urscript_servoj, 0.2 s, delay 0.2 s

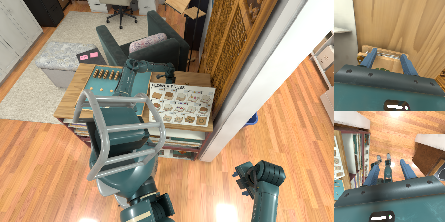R joints 133 51 -112 103 -62 96 49, 421 -245 1243, 0 0 -100, -1 -100 0, 58. L joints 84 70 -113 66 101 -63 -34, 439 557 910, 0 -1 -100, 48 88 -1, 65. Torso joints 497. Base. Camera 105 -230 1952, 20 48 -85, 93 -35 1
servoj([2.3161, 0.8831, -1.9583, 1.7953, -1.0830, 1.6727, 0.8581]) # right
rq_move(121) # right
servoj([1.4634, 1.2152, -1.9684, 1.1563, 1.7550, -1.1036, -0.5992]) # left
rq_move(104) # left
set_torso([0.497])
set_base([0.000, 0.000, 0.0000])

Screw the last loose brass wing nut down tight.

servoj([2.3145, 0.8828, -1.9589, 1.7925, -1.0838, 1.6724, 0.8554]) # right
servoj([1.4624, 1.2116, -1.9672, 1.1526, 1.7580, -1.1007, -0.5976]) # left
set_base([0.004, -0.003, 0.0029])
